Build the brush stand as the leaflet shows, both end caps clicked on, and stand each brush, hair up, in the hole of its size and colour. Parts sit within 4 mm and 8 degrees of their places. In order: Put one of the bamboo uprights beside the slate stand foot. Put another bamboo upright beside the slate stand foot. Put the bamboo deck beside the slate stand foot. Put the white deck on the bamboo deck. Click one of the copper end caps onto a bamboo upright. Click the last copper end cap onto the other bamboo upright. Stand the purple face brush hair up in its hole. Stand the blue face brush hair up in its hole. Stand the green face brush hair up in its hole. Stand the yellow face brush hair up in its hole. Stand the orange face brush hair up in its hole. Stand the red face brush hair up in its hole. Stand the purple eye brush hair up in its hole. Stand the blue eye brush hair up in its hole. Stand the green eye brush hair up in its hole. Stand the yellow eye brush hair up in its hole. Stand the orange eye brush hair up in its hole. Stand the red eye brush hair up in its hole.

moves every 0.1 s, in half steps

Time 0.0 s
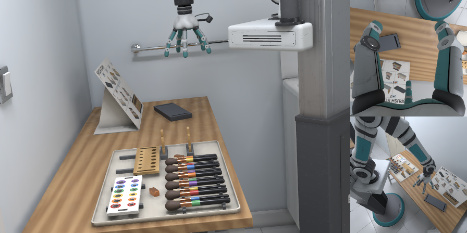C515 R507567748500600500429500430158t500410647i585472647m553573647r447573647l415472647e564433703

R503498499
Ri502499499l498499499
Ri510497495l490497495
Ri519494490l481494490
Ri518494489l482494489
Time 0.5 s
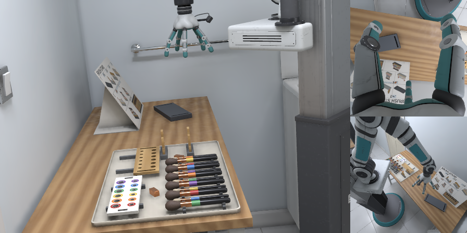C515 R507567748500600500429500430158t500410647i600467640m553573647r447573647l400467640e564433703

Ri517495487l483495487
hold
Ri509497492l491497492
hold
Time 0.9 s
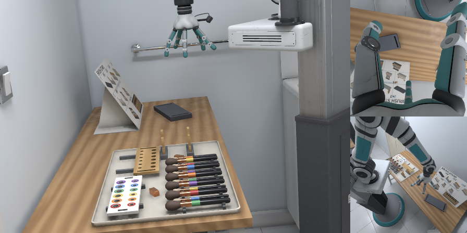C515 R507567748500600500429500430158t500410647i610464632m553573647r447573647l390464632e564433703

Ri504498496l496498496
R503500492500494500500t500504500m498497500r502497500
R501502477500484500500t500507500m496494500r504494500
R500504451500466500500t500510500m494492500r506492500
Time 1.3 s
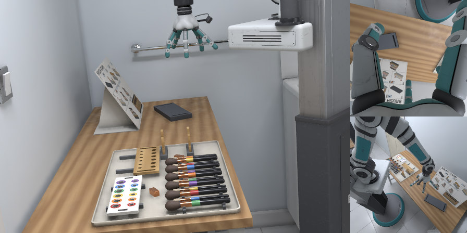C515 R507568744500600500435500424152t500416647i612463630m549568647r451568647l388463629e564432702

R498508426500448500500t500510500m494492500r506492500
R495512402499430502500t500508500m494492500r506492500
R494516382499418502500t500506500m494492500r506492500
R493516373500410500500t500505500m494491500r506491500
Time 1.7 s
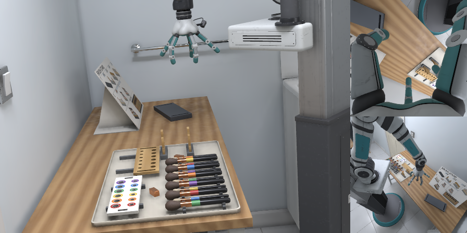C515 R505571722500600500484500401128t500427647i612463629m542558647r458558647l388463629e564430695

R491516372500408500500t500506500m494491500r506491500
R493516373497410501500t500507500m494491500r506491500
R494516372497410501500t500508500m493491500r507491500
R494516372497408501500t500508500m493491500r507491500
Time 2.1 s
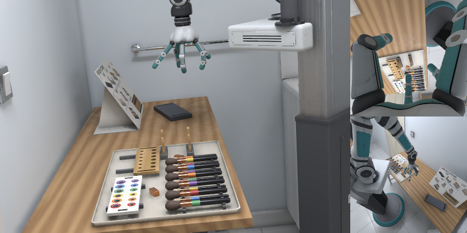C515 R503575694501600501550500413104t500436647i612463629m534547647r466547647l388463629e562430685

R492516371497408501500t500508500m493491500r507491500
R492516371497410501500t500508500m493491500r507491500
R491516372499410502500t500508500m493491500r507491500
R491516382497416501500t500508500m493491500r507491500
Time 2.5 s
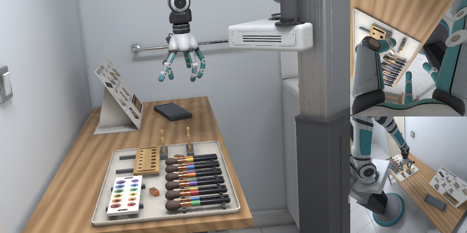C515 R501579667500600501593500463079t500446647i612463629m526536647r474536647l388463629e558431675

R494514396497426501500t500509500m493490500r507490500
R497510420497442501500t500510500m493490500r507490500
R499506446497460501500t500511499m493490499r507490499
R498502472498480499500t500511499m496495499r504495499
